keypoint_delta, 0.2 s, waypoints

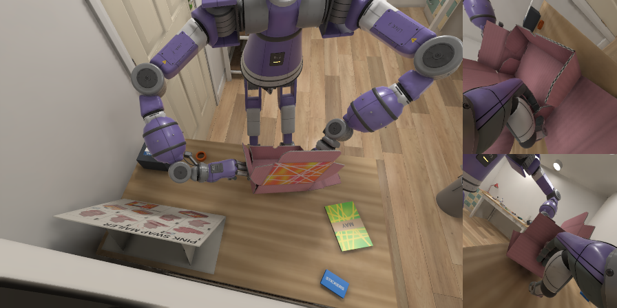R -40 735 370, 51 86 6, 85 -51 11, 42, tips 15 18 124, 21 76 125, 4 74 125, -12 76 122. L 199 804 369, 6 88 -47, 99 1 14, 0, tips 18 -34 106, 20 -49 105, 7 -45 63, -10 -43 56. Base. Camera 828, -8 84 53, 100 10 0

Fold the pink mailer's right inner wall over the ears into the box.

R532512503485504500496505501t501500500i500501500m500506501r500500500 L496508500501500501501500501t502481489i503514492m500500500r500500500 B500500499
